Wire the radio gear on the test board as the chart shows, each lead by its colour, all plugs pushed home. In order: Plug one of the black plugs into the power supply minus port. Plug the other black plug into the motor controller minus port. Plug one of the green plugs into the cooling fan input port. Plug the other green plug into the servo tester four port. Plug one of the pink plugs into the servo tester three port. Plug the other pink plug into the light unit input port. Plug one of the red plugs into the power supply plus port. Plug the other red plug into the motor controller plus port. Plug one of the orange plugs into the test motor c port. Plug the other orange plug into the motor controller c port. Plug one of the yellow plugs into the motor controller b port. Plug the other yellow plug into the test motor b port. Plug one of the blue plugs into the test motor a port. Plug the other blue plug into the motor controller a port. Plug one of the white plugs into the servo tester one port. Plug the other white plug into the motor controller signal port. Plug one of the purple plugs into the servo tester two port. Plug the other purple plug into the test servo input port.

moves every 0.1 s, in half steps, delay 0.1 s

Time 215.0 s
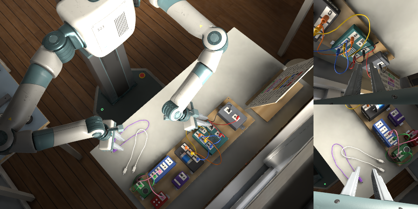C567 R434855348525597497488500401034e337769332 L536860379558581508485501599021e541777436

R520520497493572479500e513530496 L547474651500506525500e611472653
R522520497491572480500e530536490 L547476651500506525500e599474661
R520520497487572481500e547544484 L545478652500506525500e585476672
R520520497485572482500e570550481 L545480654500506525500e576478681
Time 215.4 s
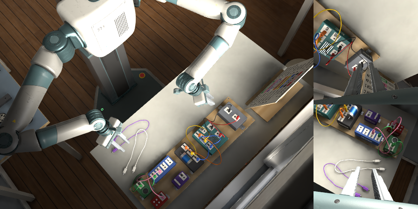C567 R438859346531593481448500415034e339773332 L544856404546589504489501599021e561771461

R522520497483574482500e587558477 L547482653500506525500e560482691
R522520497482574483500e607566479 L547482653500506525500e544484700
R521518495480574486500e621572482 L547484651500506525500e531486705
R520518497479574488500e636576490 L545484652500508525500e510490710
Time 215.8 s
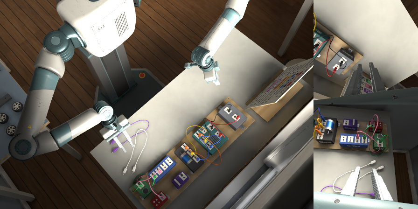C567 R441863345527587460417500444034e351782328 L552852429533594502493501600021e572767494

R520522496478574492500e645578498 L545484652500508525500e494494709
R520526496477574495500e653566503 L544484650500508525500e474496705
R519532494478572497500e664540510 L544486650500506525500e463500696
R516540490477572499500e665518514 L544486650500508525500
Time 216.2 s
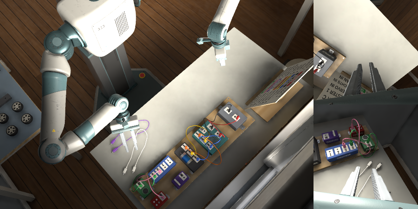C567 R445868345509581441401500484034e374795327 L560850455519598500498500600021e573766530

R514550485477568501500e652506518 L542488644501508523500
R508566480480560504500e625516525 L540488636501506523500
R503568478486546503500e582524525 L531490612502506518500
R497562480492528503500 L522492583503504514500
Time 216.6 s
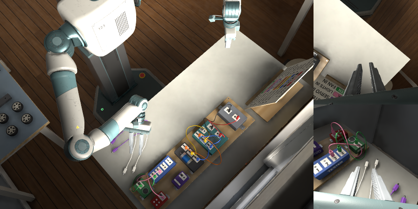C567 R448877342484572433403500523034e400798330 L568848479505600499502501600021e563767561

R495542485496514499500 L511494551
R495522491
R497508497
L499498503500500500500
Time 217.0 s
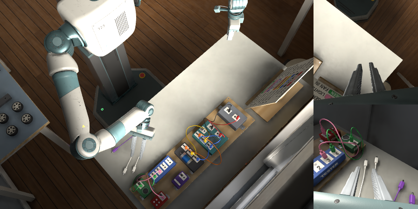C567 R447884339477570433405500532034e405802333 L570848488500600500504500600021e557768571

hold
hold
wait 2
R497498499 L497496499
R497500497 L496496495
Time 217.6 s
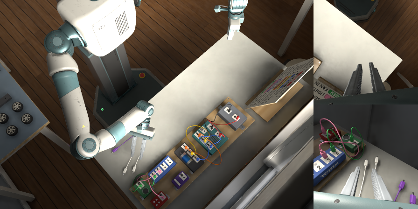C567 R447884339478570433405500532034e405802333 L570848488500600500504500600021e557768571

hold
hold
hold
hold
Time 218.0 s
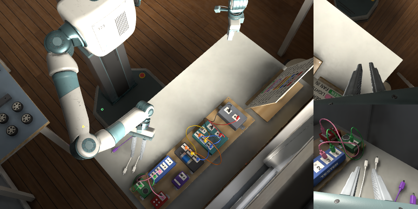C567 R447884339478570433405500532034e405802333 L570847487500600500504500600021e557768571

R494504487500500500492 L496498501
R489512474
R482522458502502499500
R480528452502504499500
R480534452
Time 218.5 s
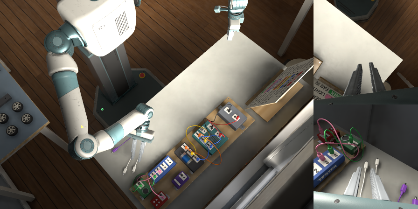C567 R446886335477570433405500532026e402802332 L570848487500600500504500600021e557768571

R484536459
R486532471
R490526484
R494516494500500500500
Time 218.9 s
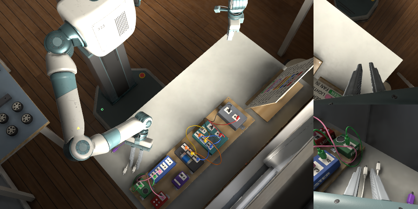C567 R443892328476571434406500534026e398803331 L570848487500600500504500600021e557768571

hold
hold
hold
R498500501500500500474
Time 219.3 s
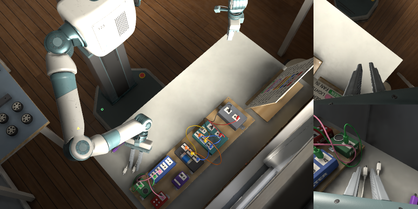C567 R443894327476571434406500534026e397804332 L570848487500600500504500600021e557768571

hold
hold
hold
R497494499
R497476499499500498500
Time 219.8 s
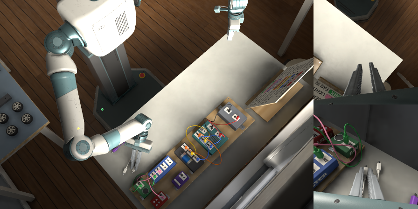C567 R443894327476571434406499534012e398804332 L570848487500600500504500600021e557768571

R497450499501498497500e491464486
R497416497507486496500e468434475
R496390495513474496500e442406467
R495372491521462495500
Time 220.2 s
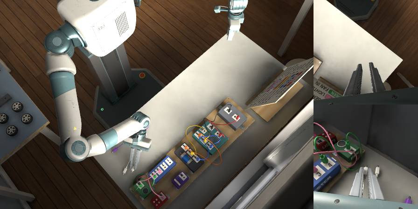C567 R443885327480572434404500529012e395799330 L570848487500600500504500600021e557768571

R492366490526454495500
R494364487528450497500
R493362485529448499500e368382496
R494362483530448502500
